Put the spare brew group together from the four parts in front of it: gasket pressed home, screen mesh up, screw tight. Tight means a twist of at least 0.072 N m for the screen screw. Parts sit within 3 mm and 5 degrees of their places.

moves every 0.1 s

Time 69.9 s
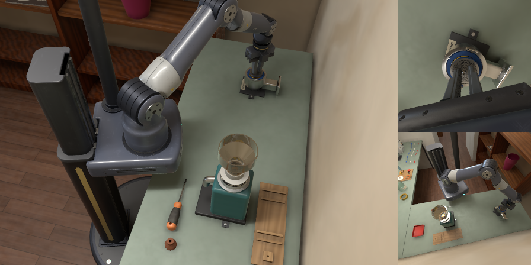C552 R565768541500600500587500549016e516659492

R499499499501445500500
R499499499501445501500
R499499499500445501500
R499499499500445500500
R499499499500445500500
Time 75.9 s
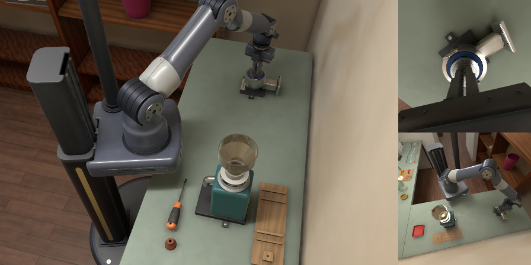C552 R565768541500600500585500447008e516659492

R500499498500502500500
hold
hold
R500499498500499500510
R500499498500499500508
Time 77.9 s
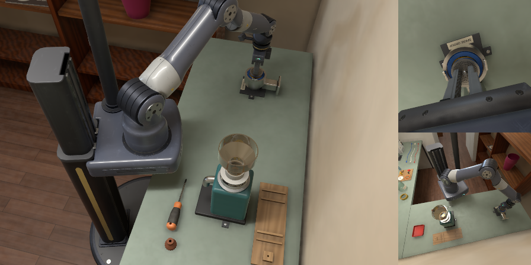C552 R564768541500600500514500599016e516658492

R499499499500447500500
R499499499500446500500
R499499499500446500500
R499499499500447501500
R499499499500447501500
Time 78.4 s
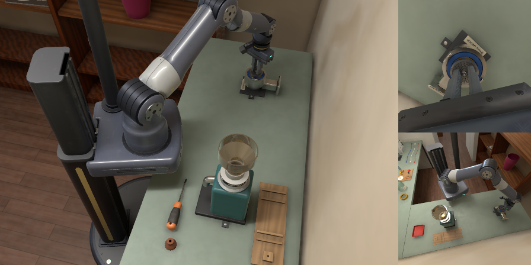C552 R564768541499600500423500564016e516658492

R500499499501446500500
R500499499501446500500
R499499499500447500500
R499499499500446500500
R499499499500446500500
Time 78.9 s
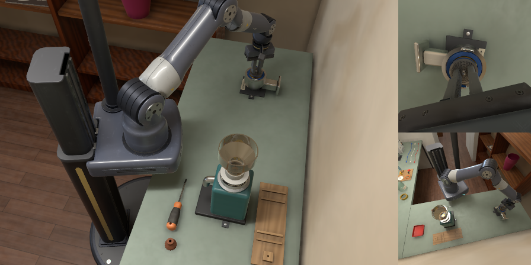C552 R564768541500600500405500469016e516658492

R500499499500446500500
R499499499501447500500
R499499499501447501500
R499499499500446500500
R500499499500446500500
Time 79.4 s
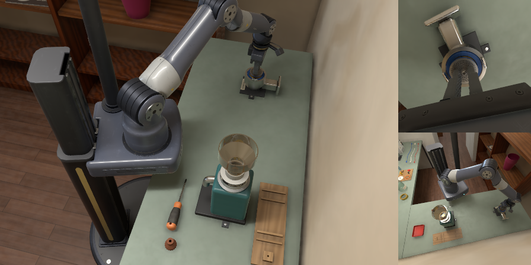C552 R564768541500600500476500403016e516658492

R499499499500447500500
R499499499500446500500
R499499499501450500500
R500499499501469500500
R500499499500489500500
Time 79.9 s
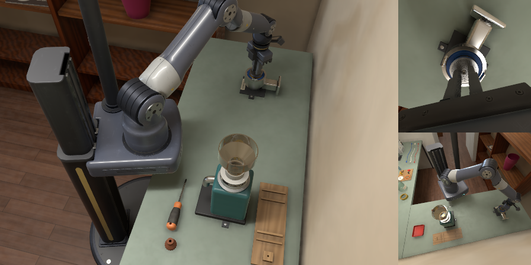C552 R564768541500600500551500414016e516658492

R499499499500498500500
R499499499500500500484
hold
hold
hold
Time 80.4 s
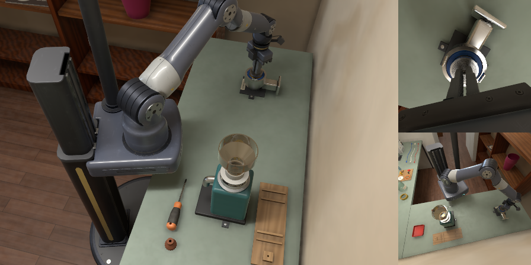C552 R564768541500600500551500414008e516658492

R499499499500504500500
R499499499500523500500
R499499499500543500500
R499499499500553500500
R499499498500555500500
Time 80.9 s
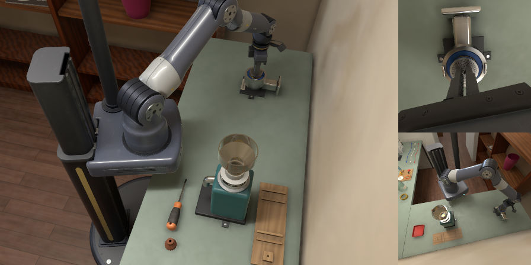C552 R564768541500600500489500401008e516658492

R499499498499555500500
R499499498499555500500
R499499498499555500500
R499499498499555500500
R499499498499554499500
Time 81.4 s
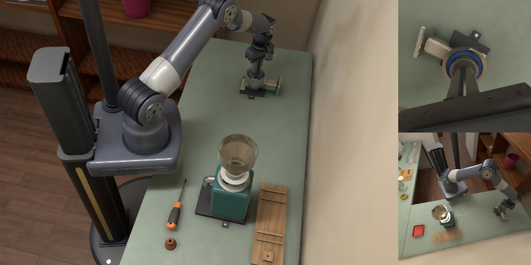C552 R564768541500600500409500459008e516658492

R499499498499556500500
R499499498499555500500
R498499497500555500500
R498499498500555500500
R498499498499556500500
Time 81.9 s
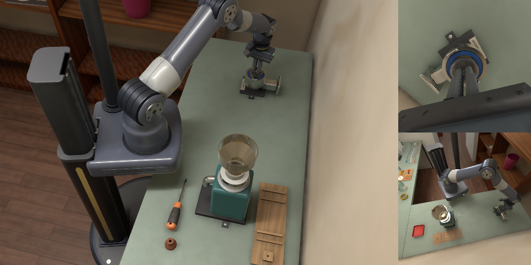C552 R565768541500600501418500557008e516658492

R498499498499556500500
R498499498499556500500
R498499498499555500500
R498499498500555500500
R498499498500555500500
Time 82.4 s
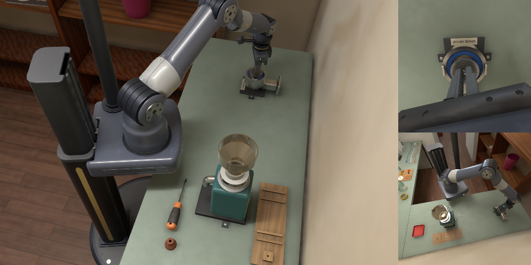C552 R565768541500600500508500600008e516658492

R498498498500555500500
R498498498500555500500
R498498499500555500500
R498498499500556500500
R498498499499554500500
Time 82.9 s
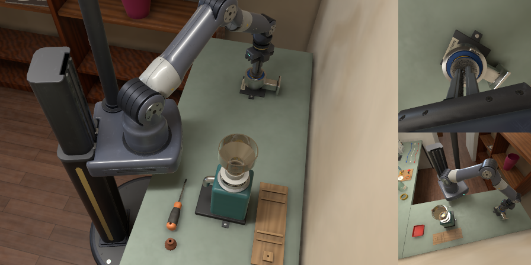C552 R565768541500600501585499553008e516658492

R498498499499555500500
R498498499500556500500
R498498499500556500500
R499498499500551500500
R499498499500532500500
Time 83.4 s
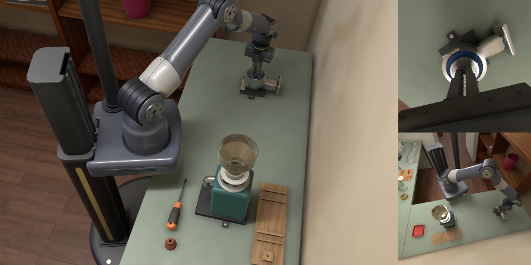C552 R564768541500600500587500450008e516658492

hold
hold
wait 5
R499497499500500500510
R499497499500500500508
hold
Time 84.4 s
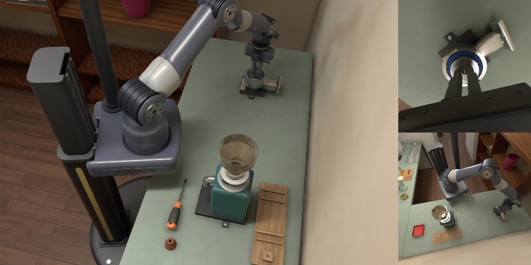C552 R564767541500600500585500447016e516658492

hold
R499500499500488500500
R499500499500466500500
R499499499500450500500
R499499499500445500500
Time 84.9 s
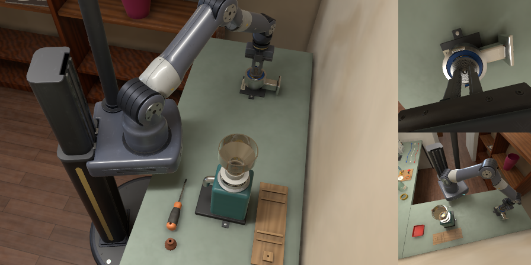C552 R564768541500600500599500488016e516658492

R499499499500445501500
R499499499500445501500
R499499499501445500500
R499499499501445500500
R500499499500445500500
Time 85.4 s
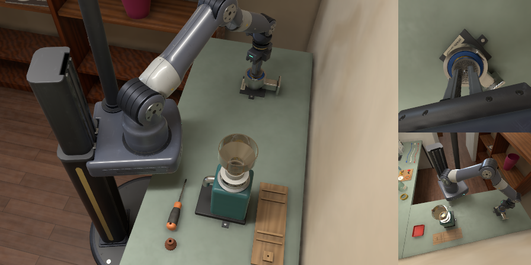C552 R564768541500600500561500580016e516658492

R500499499500445500500
R499499499500445501500
R499499499500446501500
R499499499501445500500
R499499499501444500500
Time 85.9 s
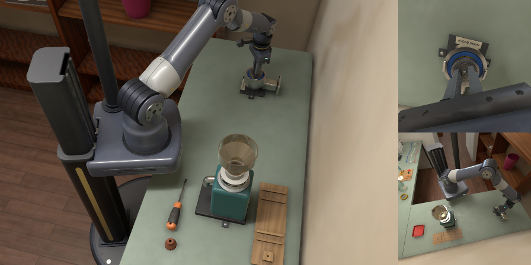C552 R564768541500600500462500593016e516658492

R499499499500446500500
R499499499500446500500
R499499499500445500500
R500499499500444500500
R500499499500445501500
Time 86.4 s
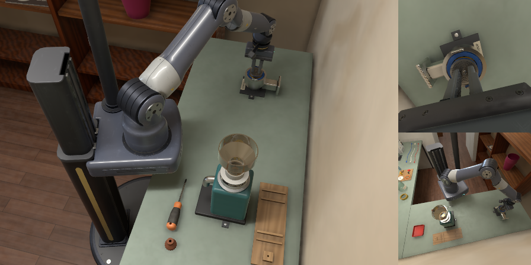C552 R564768541500600500401500515016e516658492

R499499499500445501500
R499499499501445500500
R499499500501445500500
R499499499500445500500
R499499499500445500500
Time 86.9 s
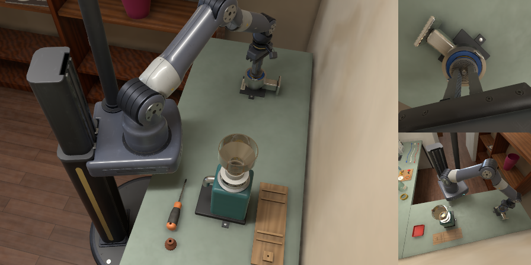C552 R564768541500600499437500423016e516658492

R500499499501445500500
R500499499501445500500
R499499499500445500500
R499499499500445500500
R499499499500457501500
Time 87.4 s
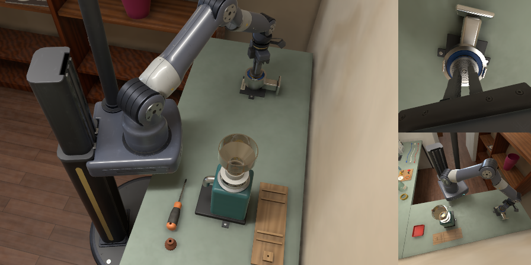C552 R564768541500600500535500406016e516658492

R499499499500480500500
hold
hold
R500499499500500500484
hold
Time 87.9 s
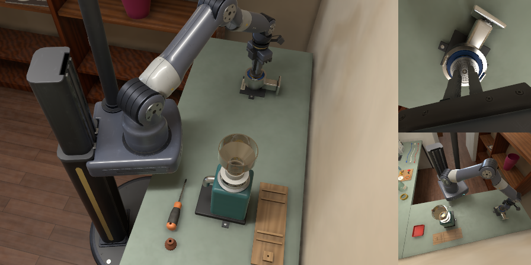C552 R564768541501600500551499414016e516658492

hold
R499499499
hold
hold
R499499499500512500500
R499499499500534500500
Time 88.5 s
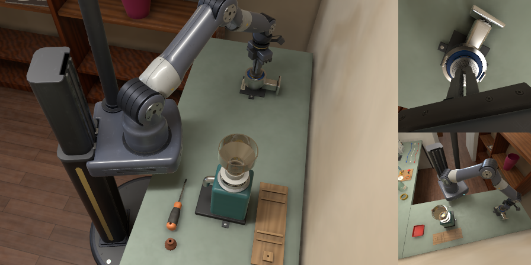C552 R564768541500600499545499411008e516658492

R499499499500550500500
R499499499500555500500
R499499499500554499500
R499499499500555499500
R499499498500555500500
